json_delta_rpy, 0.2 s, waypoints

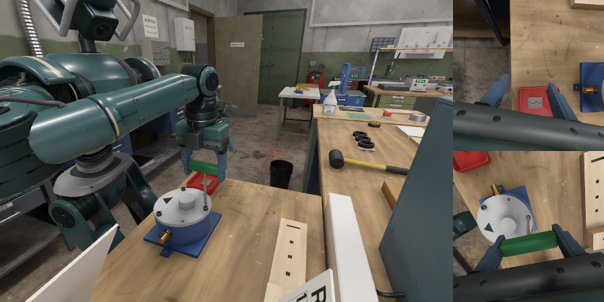R 422 -198 192, 1 0 -100, 97 -25 1, 79. L 429 64 132, 37 -17 -91, -41 -91 0, 66. Base. Camera 545 -623 443, -15 90 -40, 99 16 0

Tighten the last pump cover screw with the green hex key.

{"right": {"position": {"x": 0.1, "y": -0.1, "z": 0.0}, "rotation": {"roll": -0.1, "pitch": 0.4, "yaw": 25.5}, "grip": 0.63}, "left": {"position": {"x": 0.2, "y": 0.2, "z": -0.1}}, "base": {"forward": 0.0, "left": 0.1, "turn_left": 0.0}}
